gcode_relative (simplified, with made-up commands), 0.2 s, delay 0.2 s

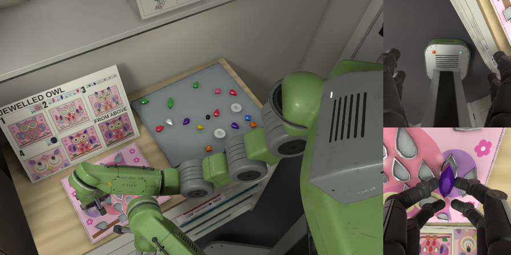R 608 -148 51, 12 -16 -98, 76 65 -1, 18, tips 18 -18 146, 18 16 146, -18 13 145, -18 -11 145. L 389 7 135, 0 0 -100, 0 -100 0, 126, tips 18 74 147, 18 -74 147, -18 -74 147, -18 74 147. Base. Camera 291 284 1224, 2 -54 -84, -99 -11 5

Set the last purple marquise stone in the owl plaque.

T1 G91 G1 X-0.1 Y-0.8 Z-0.8 A0.0 B0.0 C0.0 S3.6
